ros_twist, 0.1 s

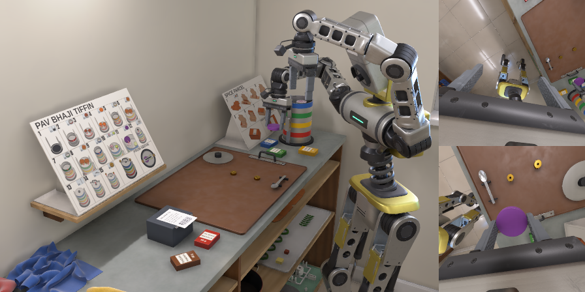R 283 -361 217, 12 11 -99, 63 -78 0, 57. L 389 110 507, 0 0 -100, 0 -100 0, 110. Base. Camera 1001 1452 928, -24 -89 -38, -97 26 0

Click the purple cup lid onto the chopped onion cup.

right_twist: {linear: {x: -0.147, y: -0.178, z: 0.059}, angular: {x: -0.08, y: -0.03, z: -0.04}}
right_gripper: {position: 0.047}
left_twist: {linear: {x: 0.000, y: 0.000, z: 0.000}, angular: {x: 0.00, y: 0.00, z: 0.00}}
left_gripper: {position: 0.110}
cmd_vel: {linear: {x: 0.000, y: 0.000}, angular: {z: 0.00}}
